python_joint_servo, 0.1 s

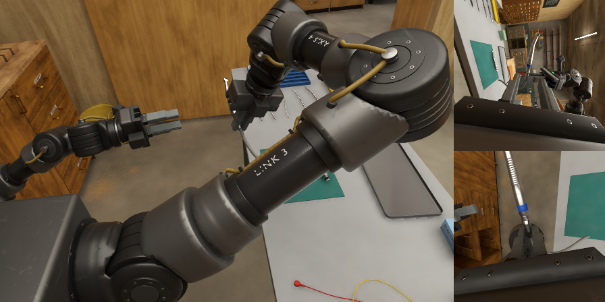R joints -10 120 18 114 -54 36 -51, 445 -420 1080, 23 36 -91, 23 -92 -30, 13. L joints 62 -2 -62 98 -24 -18 -45, 480 -266 1091, 17 -98 0, -32 -5 95, 36. Torso joints 661. Camera -182 -376 1542, 76 -1 -65, -8 -99 -8
right.servo_j([-0.168, 2.097, 0.321, 1.998, -0.941, 0.636, -0.894])
right.gripper.move(0.013)
left.servo_j([1.075, -0.029, -1.085, 1.718, -0.414, -0.315, -0.778])
left.gripper.move(0.036)
torso.move(0.661)

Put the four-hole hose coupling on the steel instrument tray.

right.servo_j([-0.117, 2.102, 0.191, 1.879, -1.041, 0.671, -1.076])
right.gripper.move(0.000)
left.servo_j([1.065, 0.033, -1.069, 1.788, -0.436, -0.309, -0.751])
